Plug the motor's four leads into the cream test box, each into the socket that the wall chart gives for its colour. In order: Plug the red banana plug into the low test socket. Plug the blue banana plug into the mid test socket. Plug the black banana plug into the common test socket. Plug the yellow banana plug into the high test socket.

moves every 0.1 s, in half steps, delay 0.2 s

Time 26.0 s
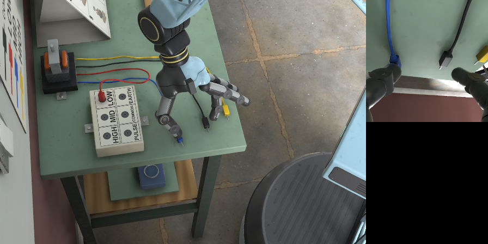C560 R520774408528589464589490545073t500451676i530625657m500546678r470624657e547611404

hold
Rt500502498m500499498
R496494499t500505494m500495493
R491490498500498500500t500507489m500492488
R482492494500494500500t500510485m500491485
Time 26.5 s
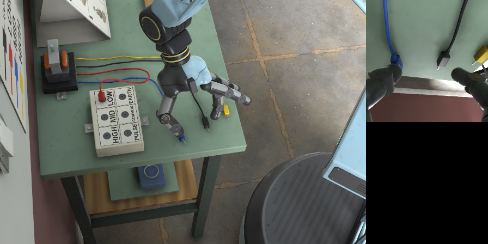C560 R520774408529589464589490545068t500453674i530625657m500544676r470624657e548611404

R473498489500492500500t500510487m500491488
R463504486500490500500t500508492m500490494
R460508486499488502500t500505496m500490498
R467508490499490502500t500503499m500494500
R478508493499494502500t500503501m500495500
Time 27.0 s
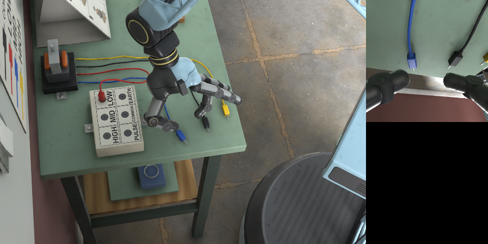C560 R514773406531589466586490551041t500467658i530625657m500530660r470624657e546612402

R491510493t500505502m500496500
R501518493500498500500t500506501m500496500
R505522494
R506522495t500504500
R505520497t500500499i500499501m500497499
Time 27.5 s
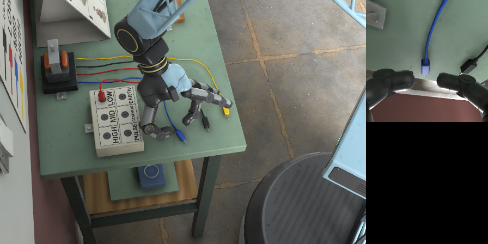C560 R510777404532589467583490555027t500473658i530625657m500522660r470624657e542616401

R505518497t500503498i500495505m500492496r500496504
R505514497t500501500i500500501m500501500r500501500
R504510498i500501499m500503501
R501506498
hold
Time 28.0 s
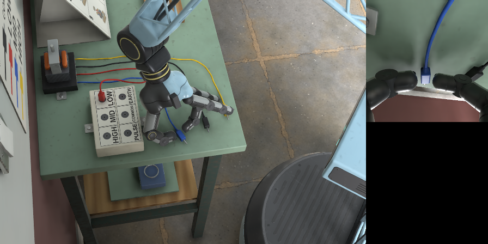C560 R512782403532589467583491555021t500476657i530623658m500520659r470624658e540619401

R500500500i500503497
Rr500502498
hold
Rt500503500i500503497m500497500
R501500498t500505500m500495500r500502498
Rr500502498
R501500498t500504500i500503497m500495500
Rt500503500m500495500
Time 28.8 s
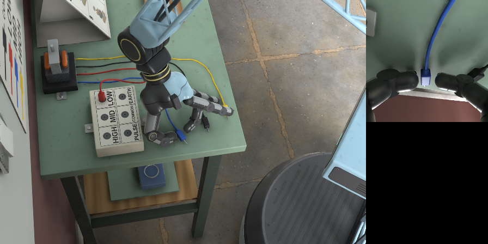C560 R512782403532589467583491555019t500478658i530622660m500520660r470623659e540619401

Rt500503500m500495500
Rt500500501m500499500
Rt500503498i500502498m500493496r500501499
Rt500509494i500499501m500484490r500498502
Rt500514491i500495504m500477485r500494505
